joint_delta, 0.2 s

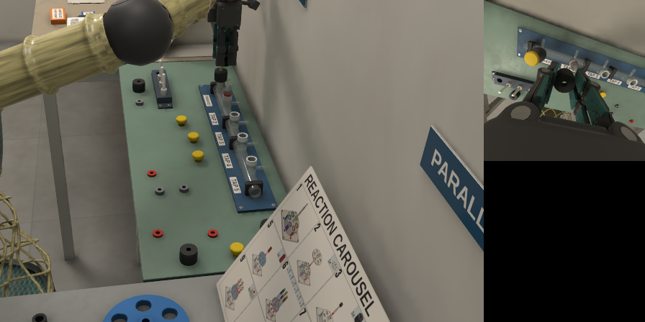R joints 116 9 78 85 -64 -85 64, 720 177 178, 0 0 -100, 14 -99 0, 31. Torso joints 472. Camera 616 -1268 881, 9 81 -58, 100 -7 7

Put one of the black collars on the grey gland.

R494517491509491504490495
